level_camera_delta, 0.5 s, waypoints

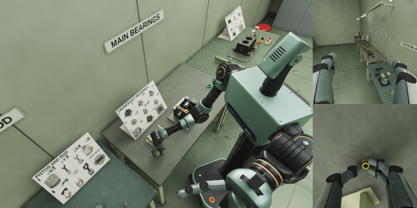R -71 1294 598, 0 100 0, -90 0 -44, 12, tips 0 -15 145, 12 15 146, -12 13 147. L 70 437 45, -82 17 -55, -54 6 84, 126, tips 0 75 145, 12 -74 147, -12 -74 147. Base. Camera 1315, -5 77 64, 100 7 0

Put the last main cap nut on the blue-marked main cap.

R500500500500500500488t500508497i500494498m500493498 L500500500 B500500500
